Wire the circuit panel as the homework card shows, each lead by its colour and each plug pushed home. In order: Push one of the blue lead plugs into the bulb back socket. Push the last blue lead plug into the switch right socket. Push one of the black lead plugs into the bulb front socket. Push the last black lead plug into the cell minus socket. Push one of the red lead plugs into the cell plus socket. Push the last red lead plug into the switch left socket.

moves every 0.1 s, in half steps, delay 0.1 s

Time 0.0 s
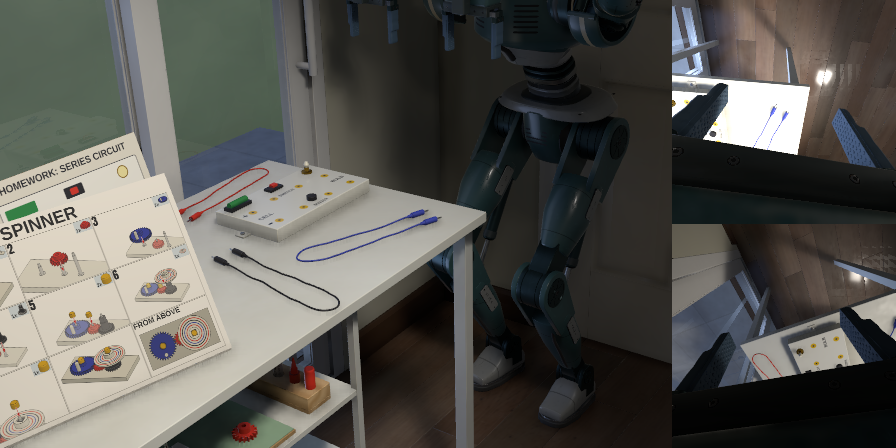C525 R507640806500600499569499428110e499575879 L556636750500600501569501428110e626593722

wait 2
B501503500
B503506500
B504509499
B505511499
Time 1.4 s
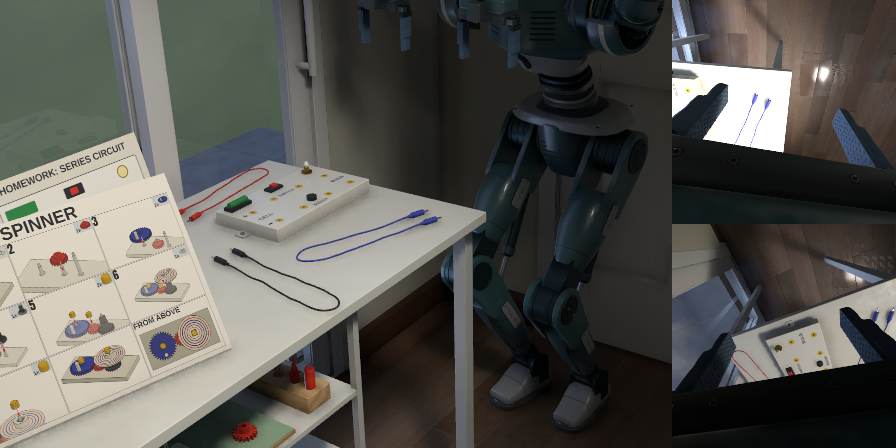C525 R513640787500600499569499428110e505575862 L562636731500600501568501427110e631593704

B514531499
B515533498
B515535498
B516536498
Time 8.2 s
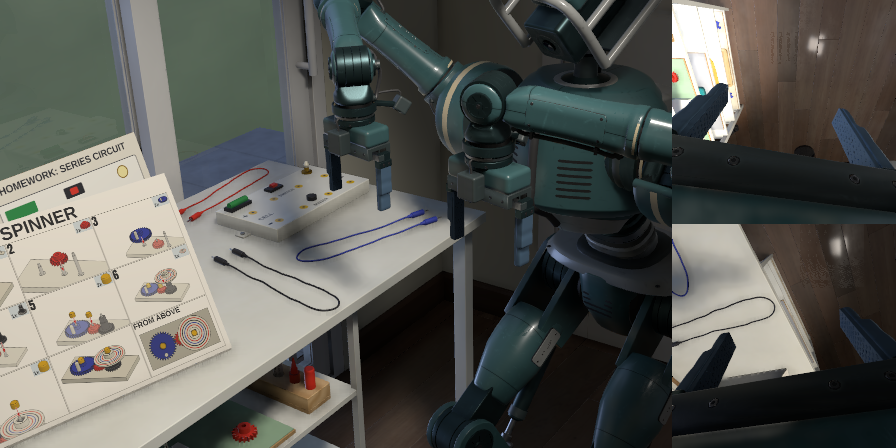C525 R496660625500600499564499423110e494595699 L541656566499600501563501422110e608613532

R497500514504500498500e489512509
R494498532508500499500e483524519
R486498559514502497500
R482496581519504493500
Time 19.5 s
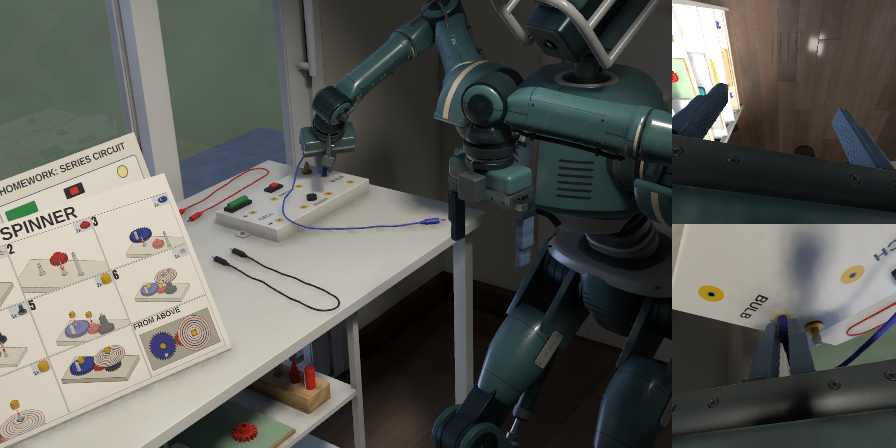C525 R476700759486583554403500476011e543621762 L541656565499600501563501423110e608613532

R500524502494500498500
R500522502
R500512500496500500500
R500502500498500500500
R500498500
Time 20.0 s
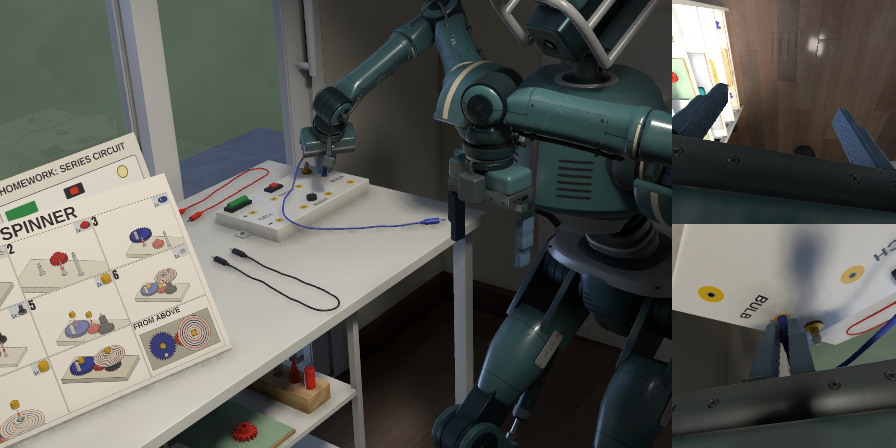C525 R476700759486583554403500476011e544621762 L541657566500600501563501423110e608613532

hold
R500498500500500500500
hold
R500498500500500500513
hold
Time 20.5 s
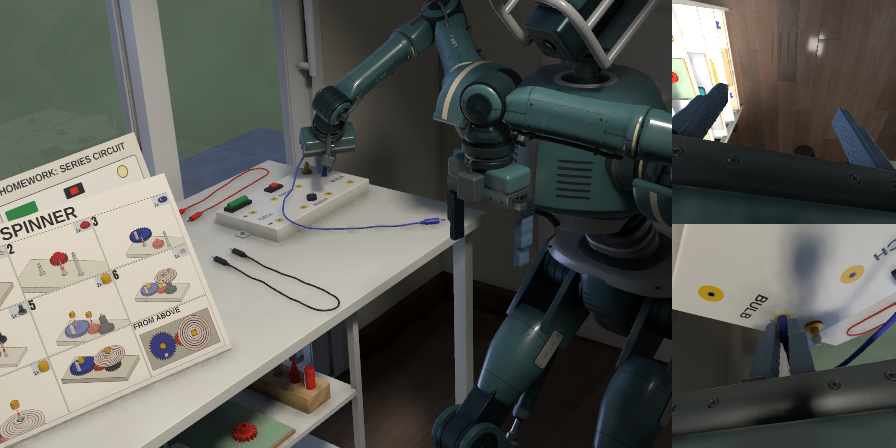C525 R476700759487583554403500476011e544621762 L541656566500600501563501423110e608613532

hold
hold
hold
hold
R502492496
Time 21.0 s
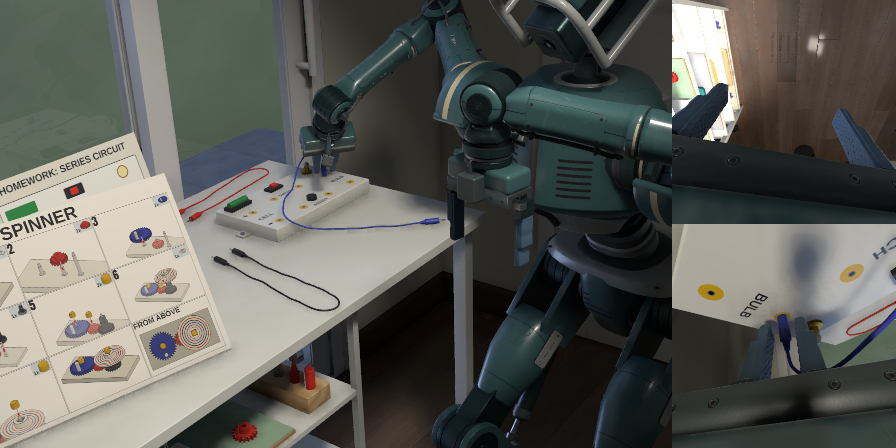C525 R476700759487583554403500476024e544621762 L541656566500600501563501422110e608613532

R503480492500500500503
R505460484e512496499
R506444478500500498503e514496499
R510432471500498494500e514492499
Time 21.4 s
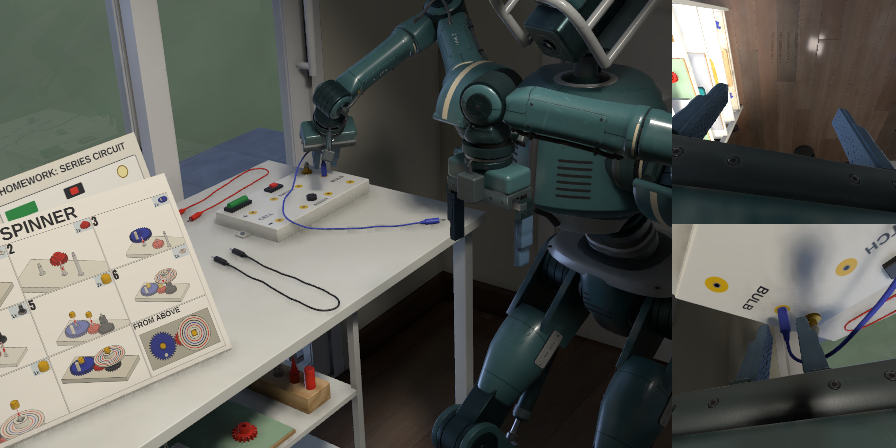C525 R477695758486583554403500476027e546620762 L541656566500600501563501423110e608613532

R516424465499494488500
R527422458496486476500
R539426451493478461503
R552436443488470445500
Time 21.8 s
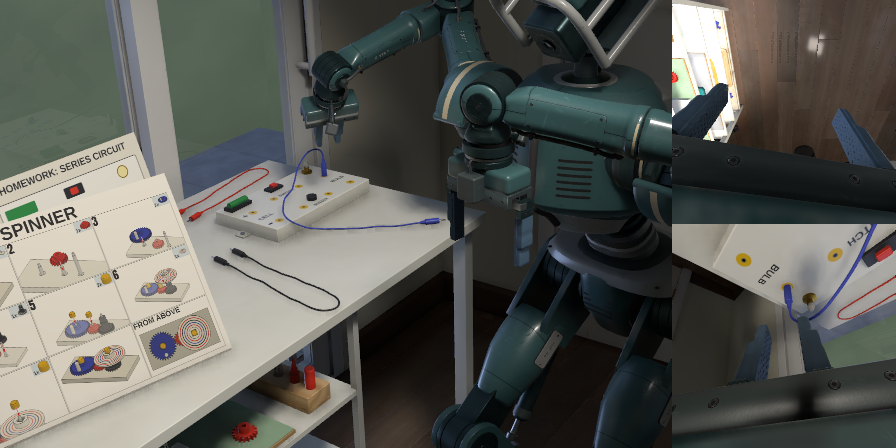C525 R481679750492585552405509471029e548617761 L541656566500600501563501423110e608613532

R562448438480464435506e475470484
R567464434475460430500e476454474
R567478432471458430509e472452472
R567498432465458431500e468460472
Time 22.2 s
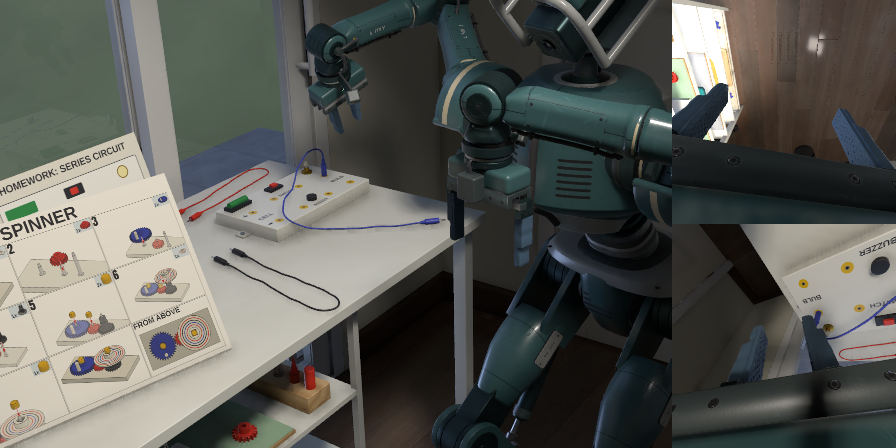C525 R494667737519589542428542445038e544610757 L541656566500600501563501423110e608613532

R567518432461460433510e461480481
R567540434456462435500e451496487
R565558434452464439509e440510494
R563574436450468442500e430536503
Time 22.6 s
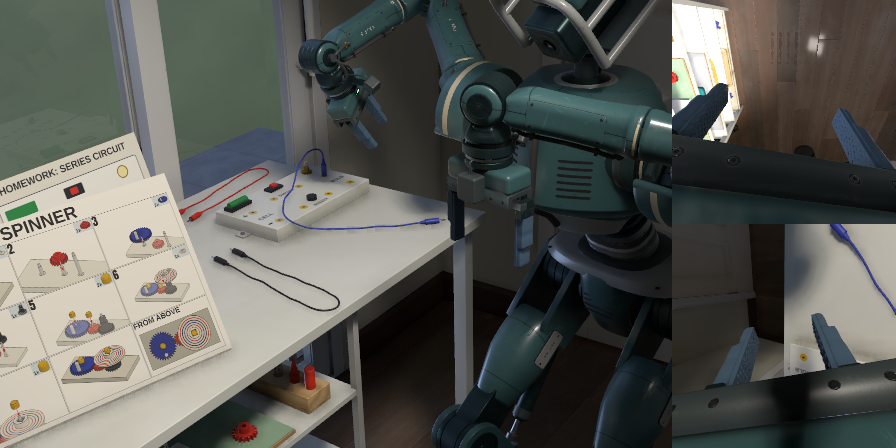C525 R508670722551581529473547416057e536605753 L541656566500600501563501423110e608613532

R558582442449472448504e425560509
R550578449455478457500e429566505
R541568457460484465500
R528550470472488476500
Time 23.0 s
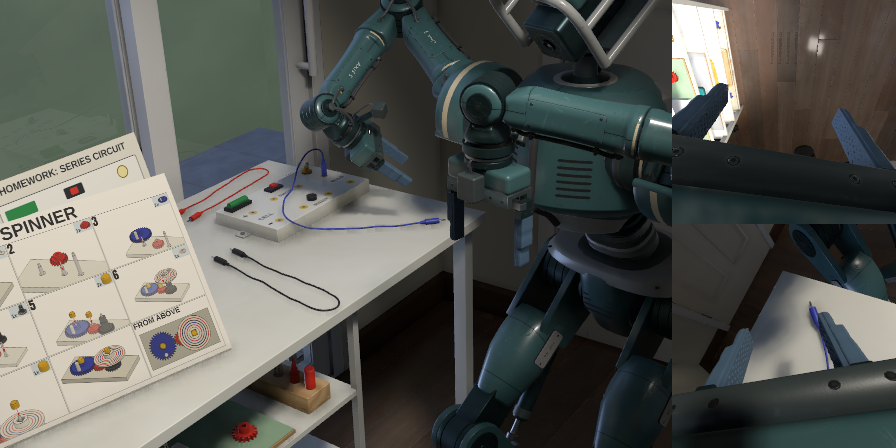C525 R521686710575564516507517402069e520616754 L541656566500600501563501423110e608613532

R515532483483494487500
R507516492492498495500
hold
hold
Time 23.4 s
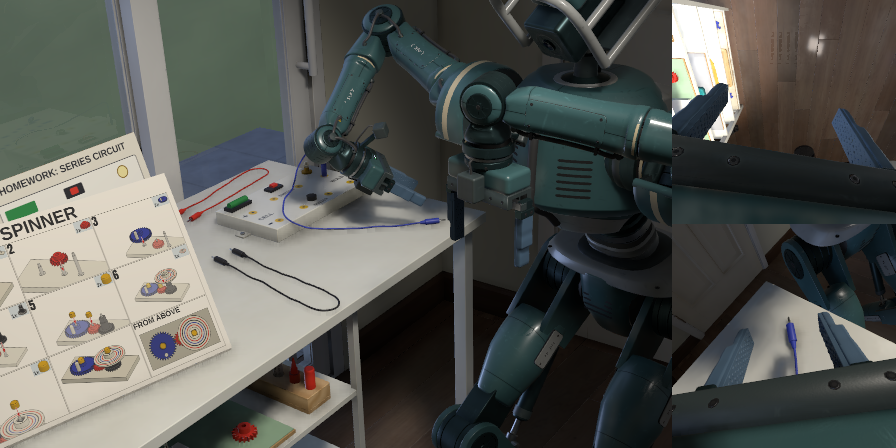C525 R525694705582556512514500401069e514623753 L541656566500600501563501423110e608613532

hold
hold
R504508500500500500494
R510518501500500500474
R520532501
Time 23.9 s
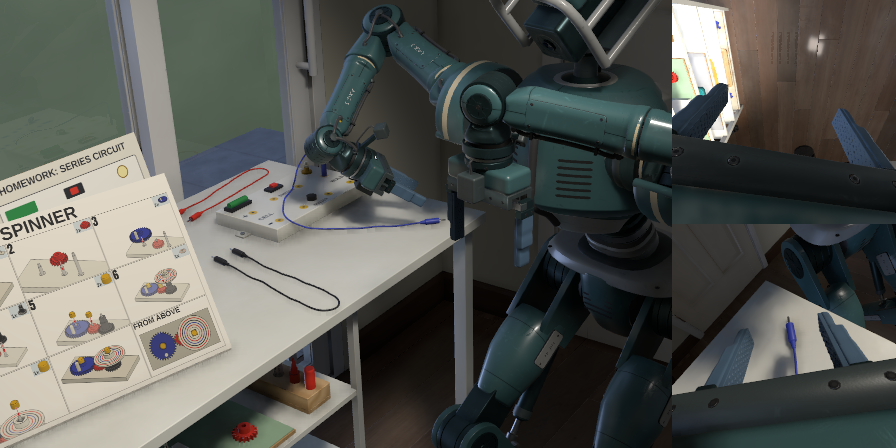C525 R526695705582556512514500401065e514623753 L541656566500600501563501423110e608613532

R526542502500498500475
R524546502
R518542503
R510534503
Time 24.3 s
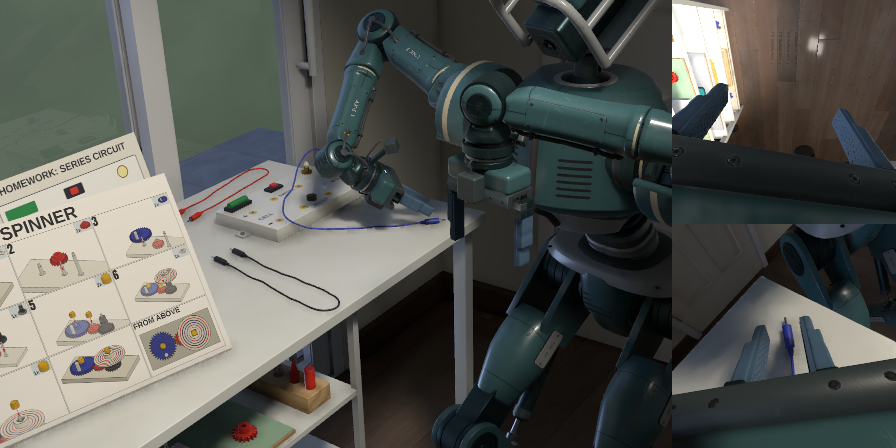C525 R530703706582556513515500401030e511626753 L541656566500600501563501423110e608613532

R504528500
R500520500
R500512500
hold
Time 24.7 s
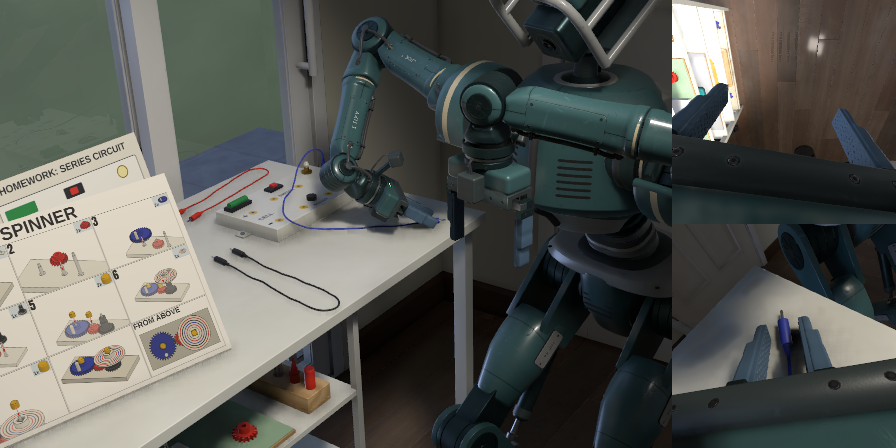C525 R532709706582555513515500401030e509629752 L541656566500600501563501423110e608613532

hold
R498510500500500502470
hold
R498510502502500504500
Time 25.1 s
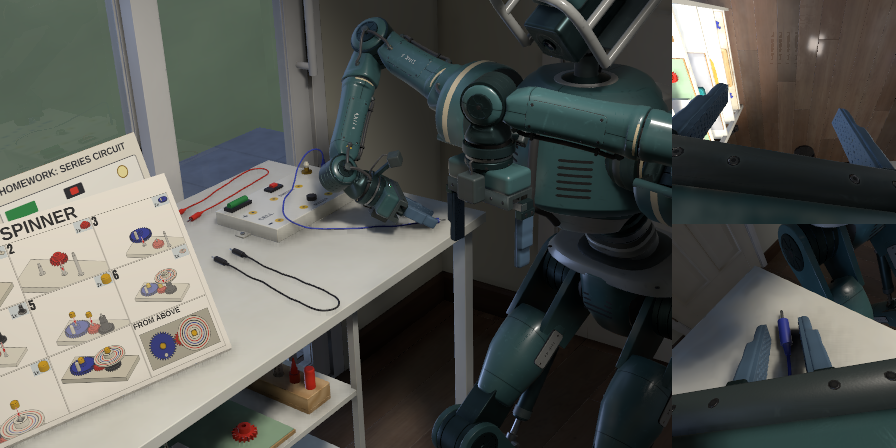C525 R532709706583554512515499401028e508630752 L541656566499600501563501422110e608613532

hold
R499510508
hold
hold
hold
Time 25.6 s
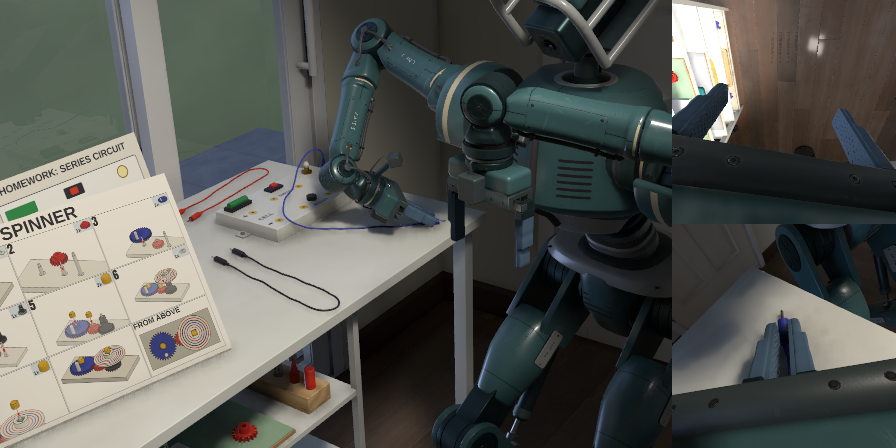C525 R532709705583555511514499401011e508630752 L541656566499600501563501423110e608613532

R499502508
R497490510504500504500
R493468510510502507500
R485446509517506509500
R471430518531514516500
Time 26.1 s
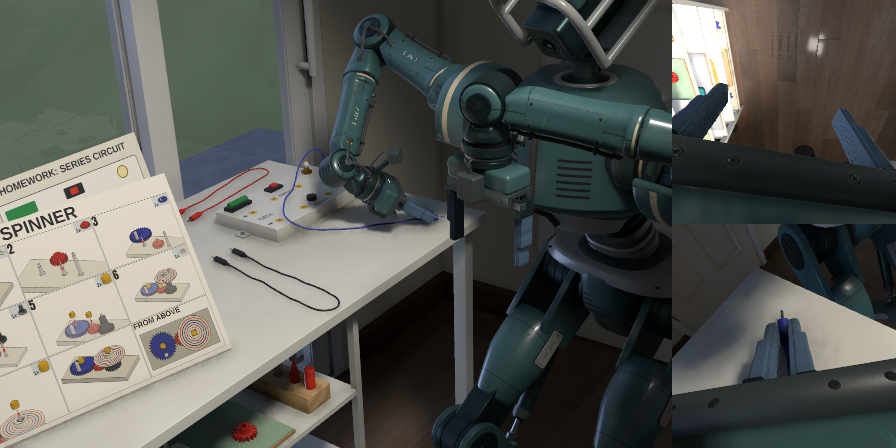C525 R531706706581557513514503401011e510626752 L541656566500600501563501422110e608613532

R456420525543522523500
R446414532552530532500
R435414540560538538500
R429420543563544544500
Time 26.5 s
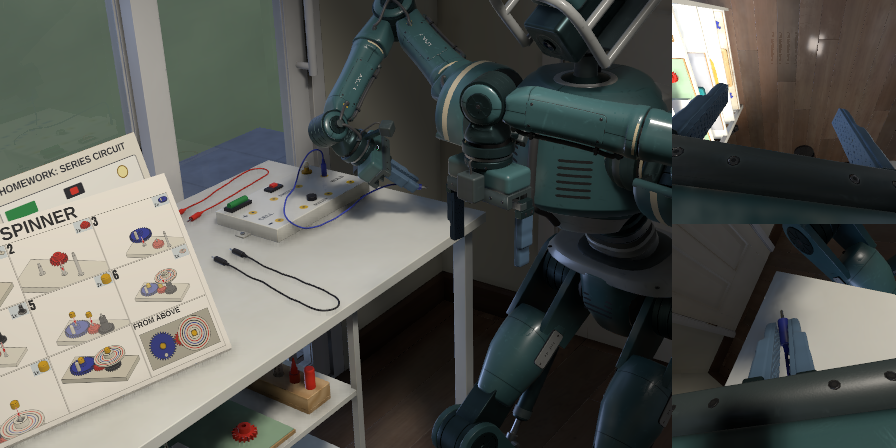C525 R522689711573566519495532406011e521614753 L541656566500600501563501423110e608613532

R425428545563546546500
R421438545561548550500
R421450545558552554500
R421466547554554558500
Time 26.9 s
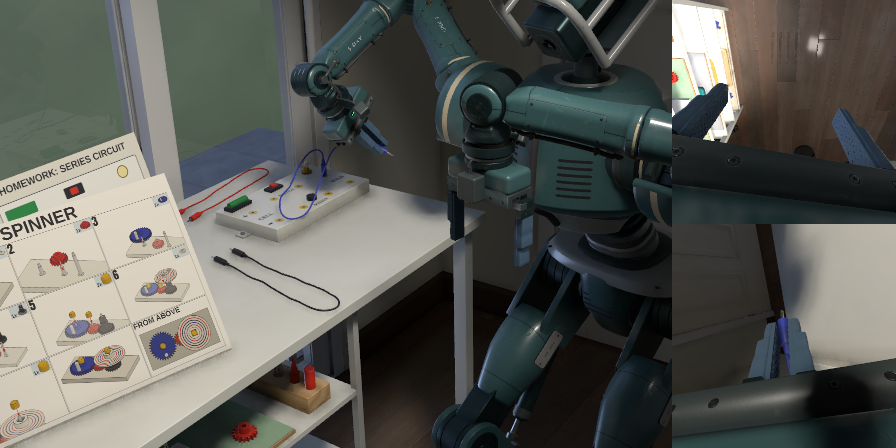C525 R506673721556578530450560438011e529601748 L541656566500600501563501423110e608613532

R419478547550554562500e506470474
R419494547546556563500e497488488
R421506547542556565500e488506501
R427524543534548558500e481520511
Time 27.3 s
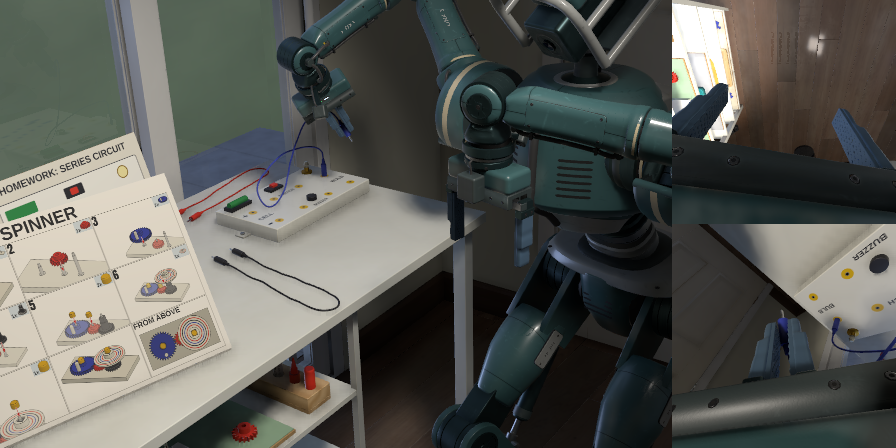C525 R488668731534584542410542490011e530594743 L541656566500600501563501422110e608613532

R433538539525540550500
R446554532516528535500
R456564525508518523500
R469568520503508512500
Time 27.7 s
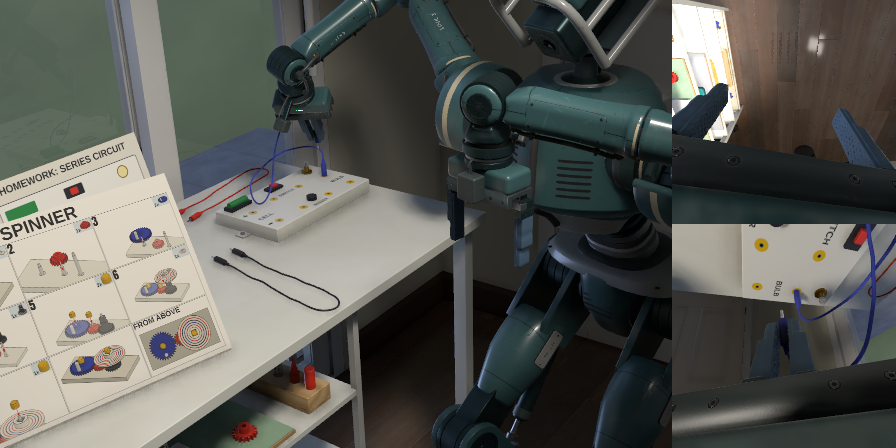C525 R474675740518584551403505524011e525598744 L541656566500600501563501423110e608613532

R479562515
R485546509
R492528505
R496514502
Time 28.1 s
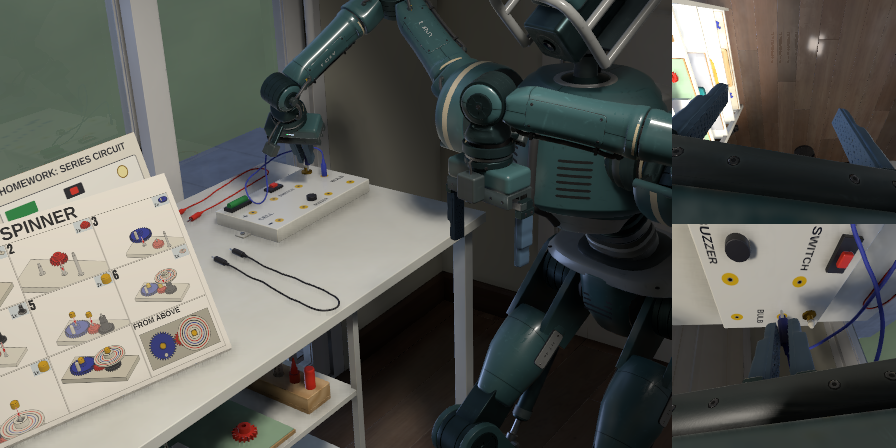C525 R469688743515584552404500528011e518603744 L541656566500600501563501423110e608613532

hold
hold
hold
R496504504
R489512507
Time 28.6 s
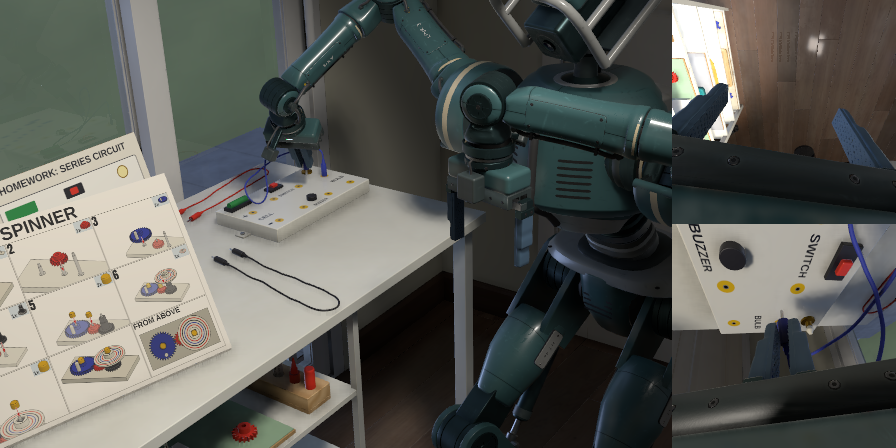C525 R468690743515584552404500528011e517604745 L541656566500600501563501423110e608613532

R483520511
R479526513
R481522511
R487516507
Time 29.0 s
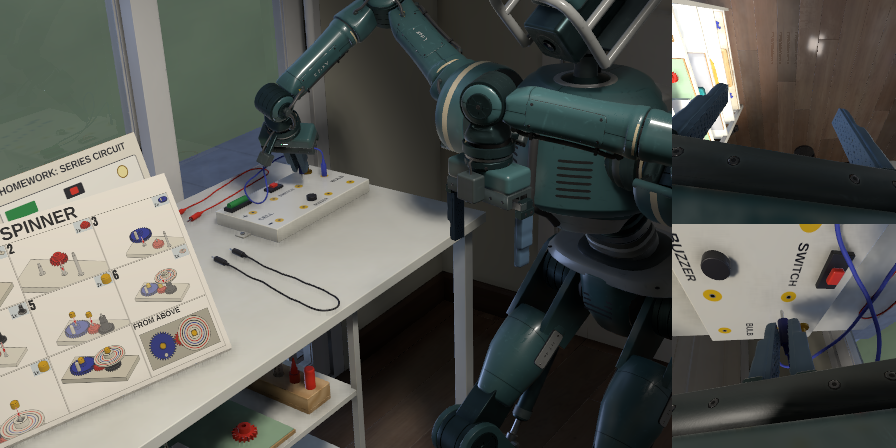C525 R465694745515584552404500528011e514607745 L541656566500600501563501422110e608613532

hold
hold
hold
R500502500
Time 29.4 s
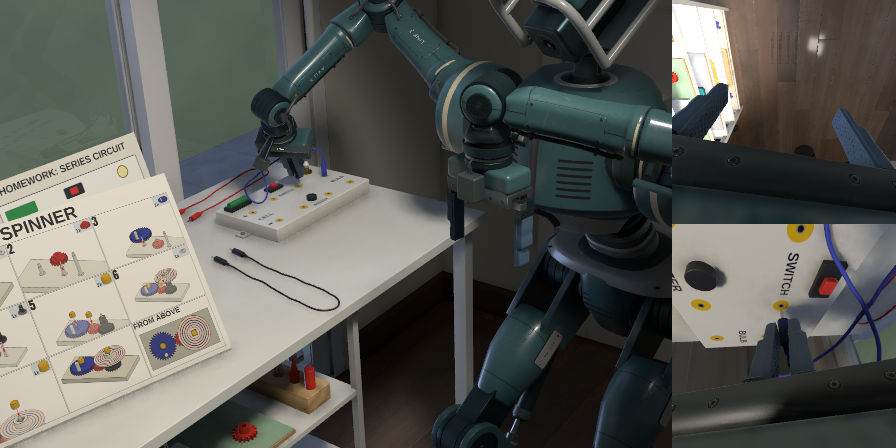C525 R463696746515584552404500528011e512609745 L541656566500600501563501423110e608613532

R498506500
R498510500
R500514500
R500514500
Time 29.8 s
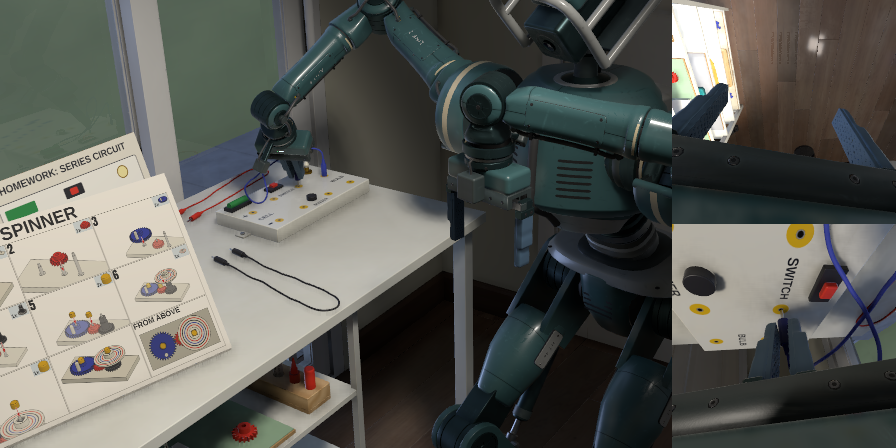C525 R463698746515584552404500528011e512610745 L541656566500600501563501423110e608613532

R500510498
hold
R500506500
hold
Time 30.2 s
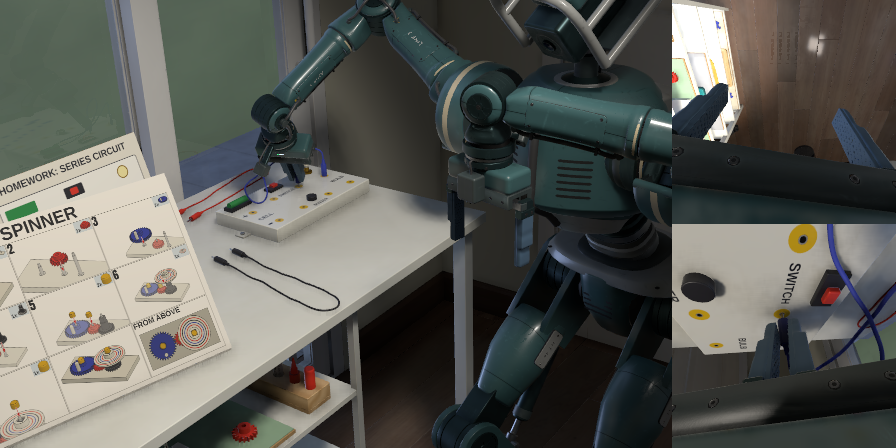C525 R463699746515584553404500528011e511611745 L541656566499600501563501423110e608613532

hold
R500512500
R500522500498500500500
R500526500496500500500
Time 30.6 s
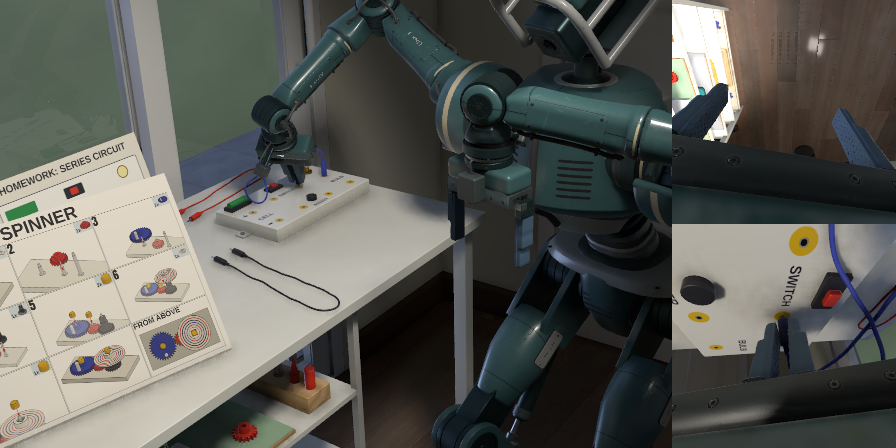C525 R463700746515584553404500528011e511611745 L541656566499600501563501423110e608613532

R500530500
R500524500
hold
hold
R500522500
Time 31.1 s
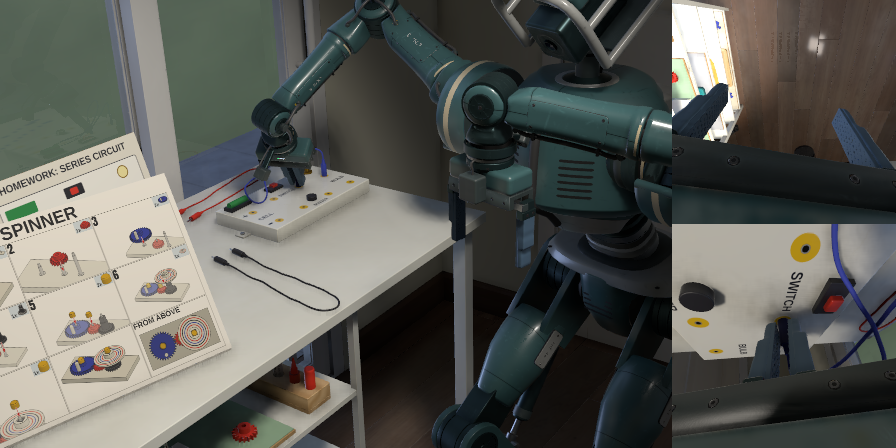C525 R463701746515584553404500528011e510612745 L541656566499600501563501423110e608613532

R500512500
R500502500498500500500
R500500498
hold
hold
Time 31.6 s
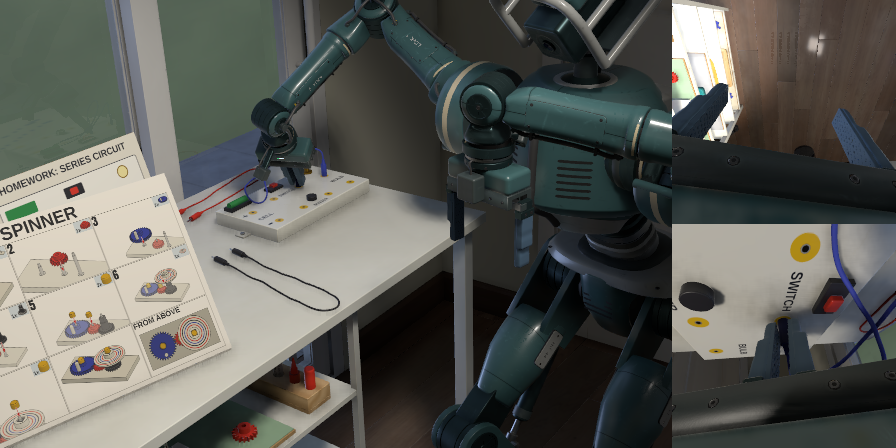C525 R463701746515584552404500528011e510612745 L541656566500600501563501423110e608613532

hold
R500500500500500500513
hold
hold
hold
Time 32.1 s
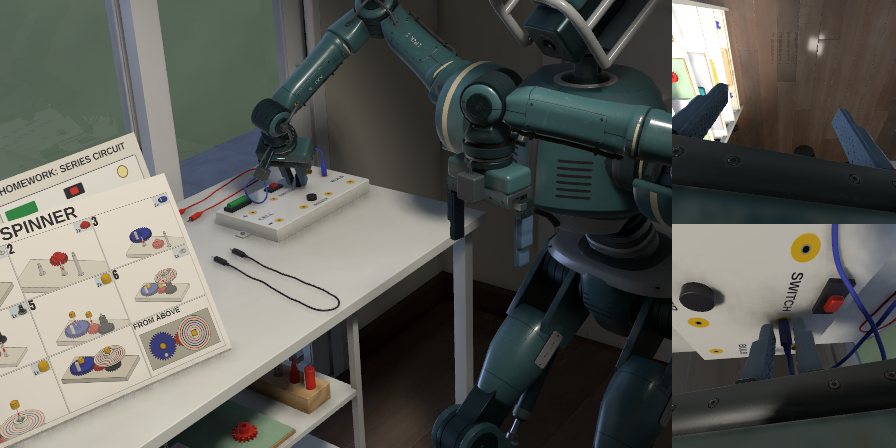C525 R463701746515584552404500528024e510612745 L541656566500600501563501423110e608613532

hold
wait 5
R498492496
R499480492500500500504
R495464484
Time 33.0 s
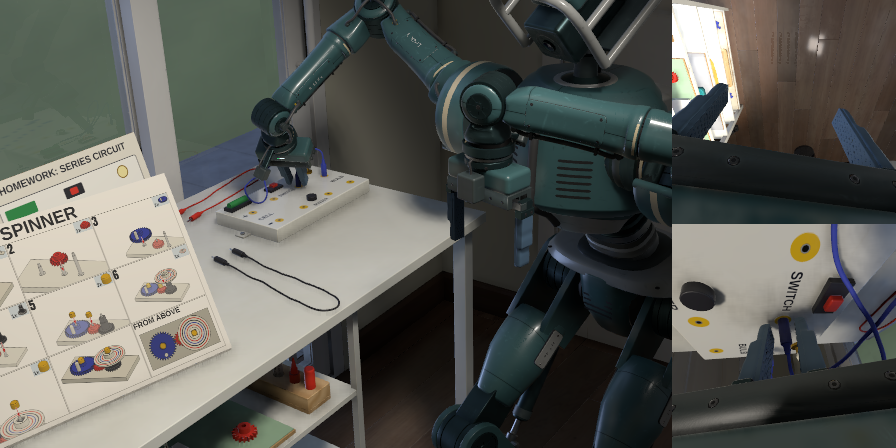C525 R463700746515584552404500528024e510611745 L541656566500600501563501423110e608613532

R492452473500500502506
R491448461501506510500
R487448453503516518500
R484456443504528532500
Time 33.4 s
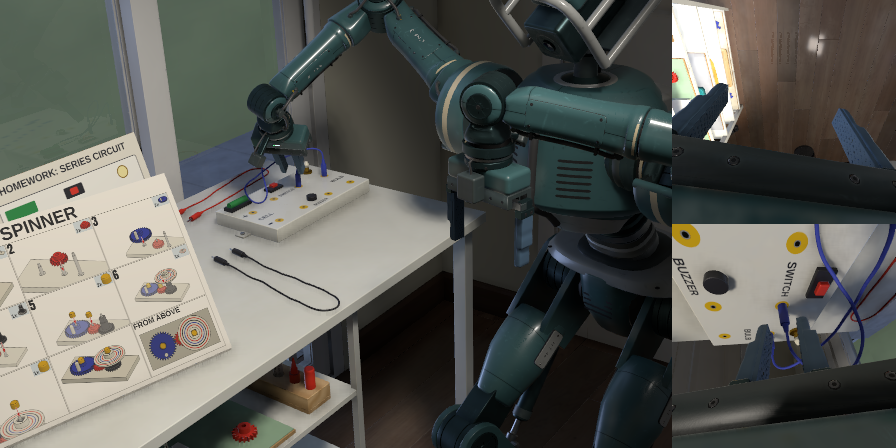C525 R461691740513584552405497530030e512608744 L541656566500600501563501423110e608613532

R480468435505540546500
R477480426504548558500
R475490422501554566508e477506486
R475498422497556570500
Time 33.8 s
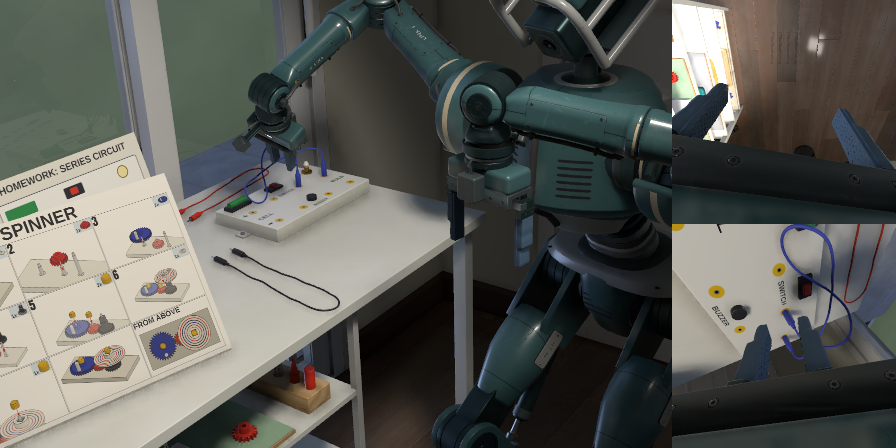C525 R457683726500585553422467554030e510606741 L541656566500600501563501423110e608613532

R475502422493556570509
R475508420487556569500
R475512420483554569510 L500500500
R475518420481554569500
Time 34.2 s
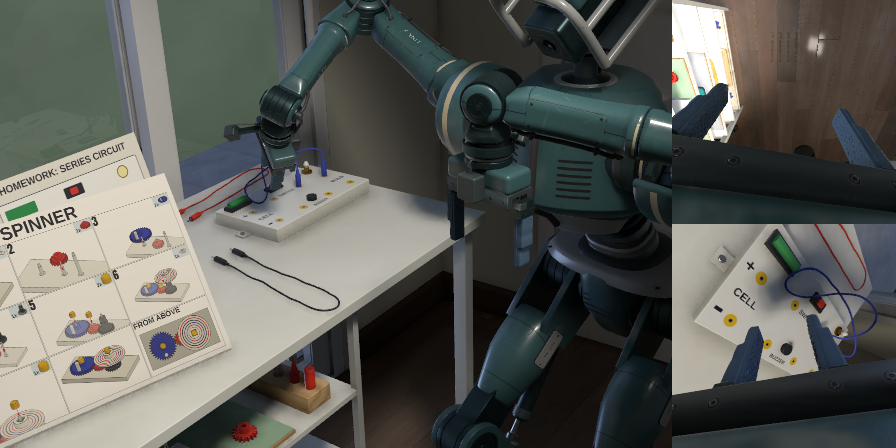C525 R452683709479581554476442578047e502608736 L541656566500600501563501423110e608613532

R477524420477552571508
R477530420473550570500
R477532420469548568505
R479532428470542560500
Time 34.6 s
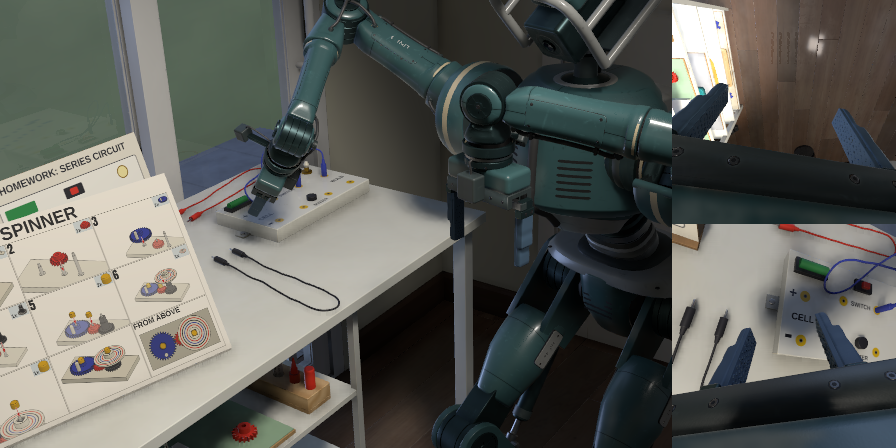C525 R447688692459574554536459584063e492608722 L541656566500600501563501423110e608613532

R484528441472534552500
R489520457479524539500
R492514473484514523500
R495506488491506511500
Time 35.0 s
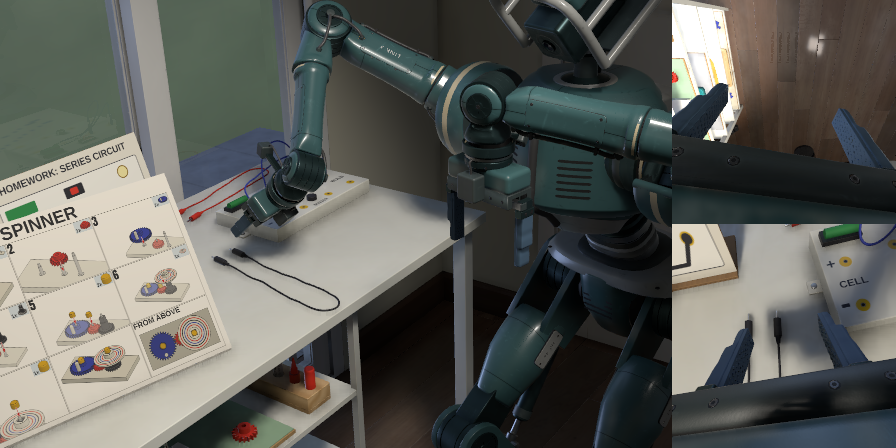C525 R443694679446565553566494574068e484610706 L541656566500600501563501422110e608613532

hold
R500500500
hold
R500502502500500500494
R496508504500502500500
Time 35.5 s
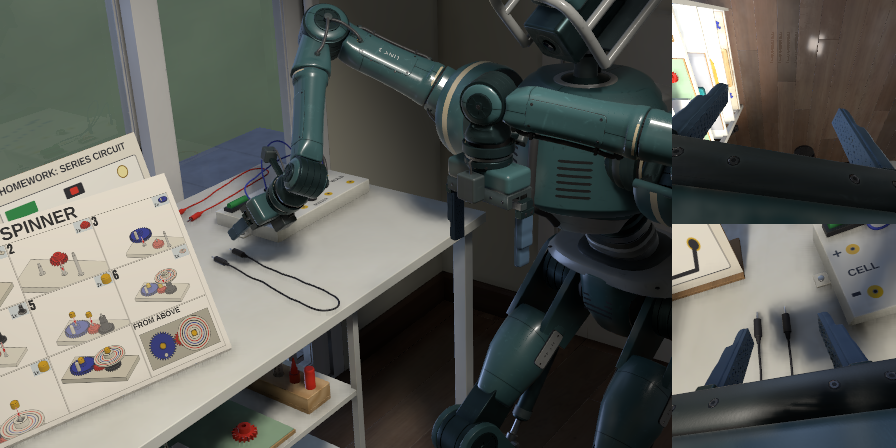C525 R442694677444564552569500573068e484611705 L541656566500600501563501423110e608613532

R489518509500502500475
R481532515500504500500
R477542520500504500463
R477546518500504498500
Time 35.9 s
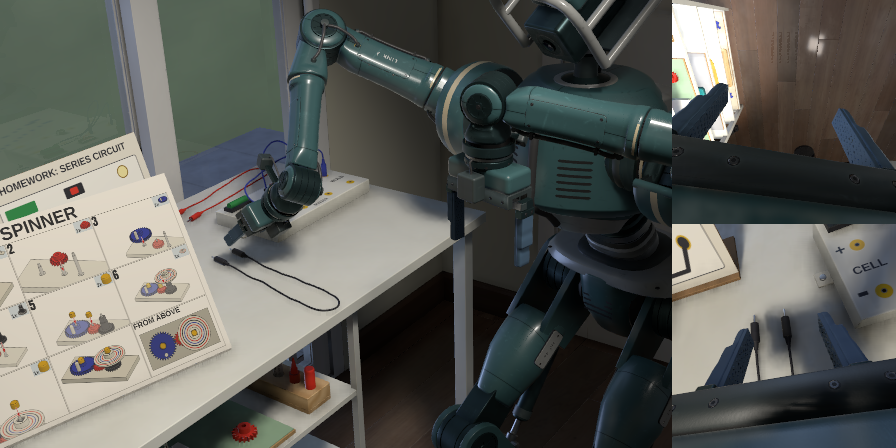C525 R439700680445564554570500571064e482613704 L541656566500600501563501423110e608613532

R481542515500504500470
R489536509
R496528504
R498518500
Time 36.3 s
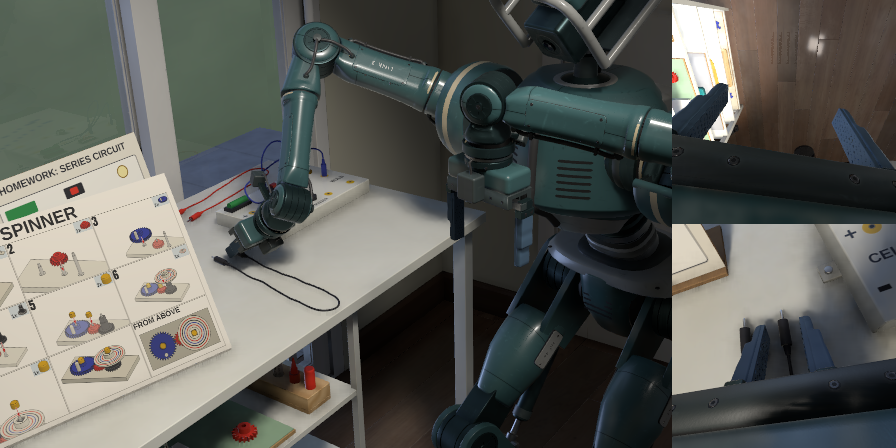C525 R436708683446564555572500570030e480618703 L541656566500600501563501423110e608613532

R500512498
R500514500498500498500
hold
hold
R500514500496500498470
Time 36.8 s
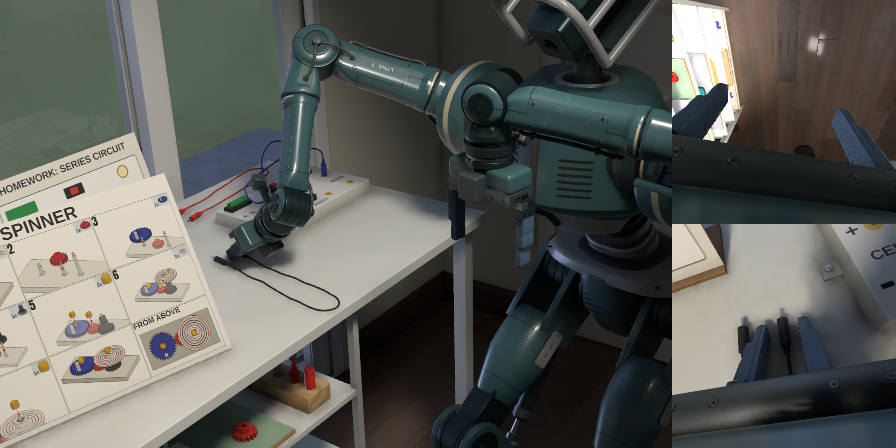C525 R436709683446563556572499570030e479619701 L541656566499600501563501422110e608613532

hold
hold
hold
hold
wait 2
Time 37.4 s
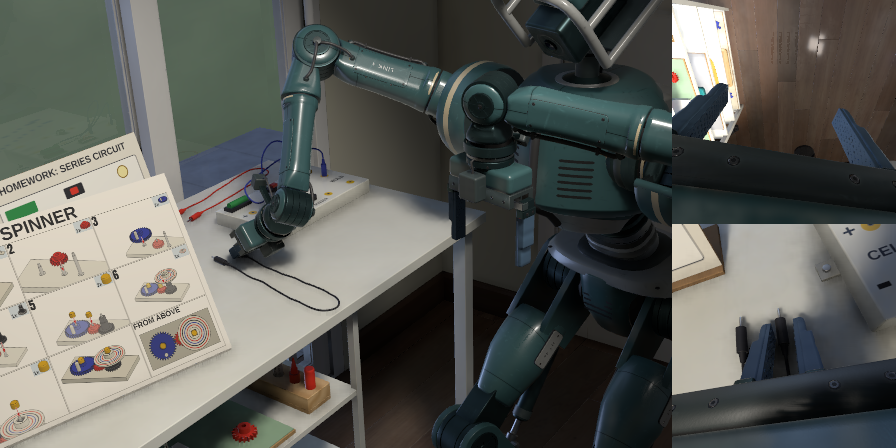C525 R436709683447563556572499569016e479619701 L541656566499600501563501423110e608613532

hold
hold
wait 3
R496506500
R498494500
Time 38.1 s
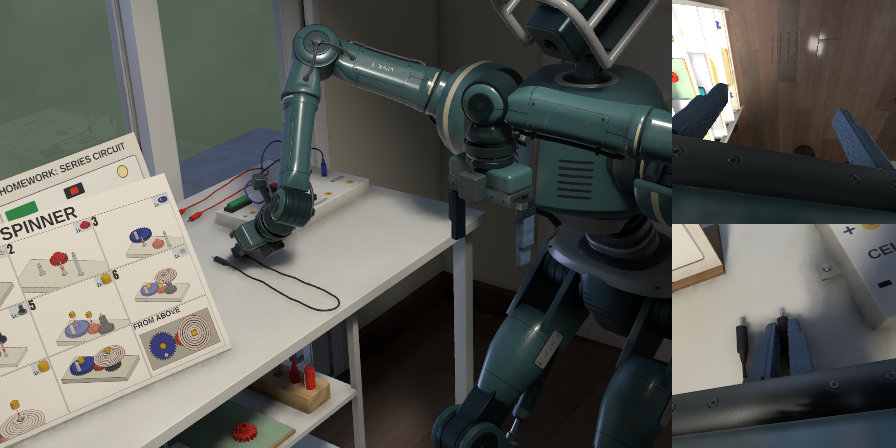C525 R436709683446563556572500569010e479619701 L541656566499600501563501423110e608613532

R501470508503494492500
R511444519509490483500
R524426534516482471500
R535418549523474457500
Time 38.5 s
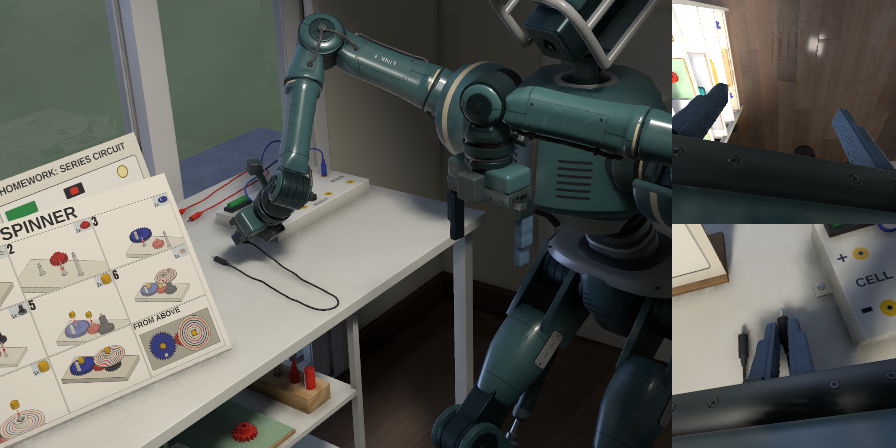C525 R438701686449566555567490573010e482615707 L541656566500600501563501423110e608613532

R546414563528468446500
R551414572530462438500
R557420578529456432500
R560428582527452426500
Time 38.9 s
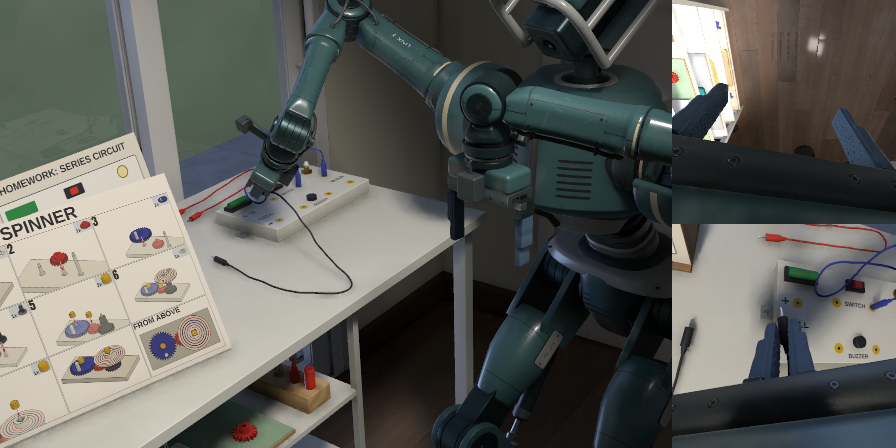C525 R448682699464574557534454582010e494607725 L541656566500600501563501423110e608613532

R562438584525448424500e576476559
R562448584521446421500e575474545
R564462585517446421500e573480539
R564476587513446421500e568486533
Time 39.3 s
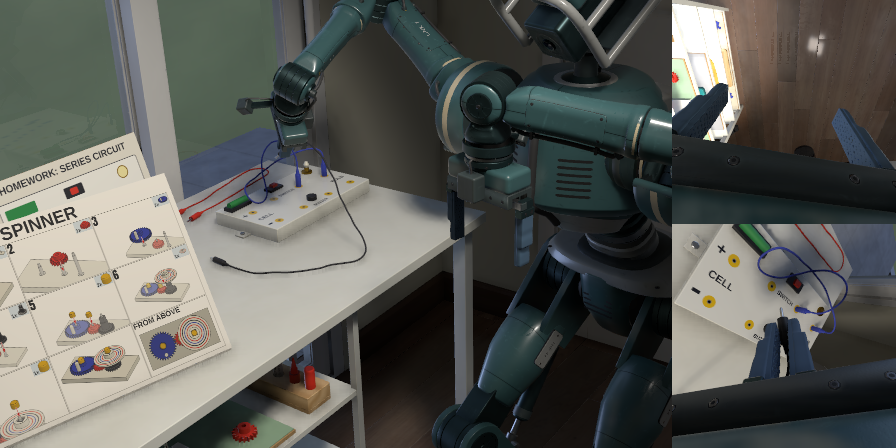C525 R461670716484580558469440574009e511603740 L541656566500600501563501423110e608613532

R564490587507444420500e562488526
R564502585504446420500
R561518578499450428500
R553532570496458440500
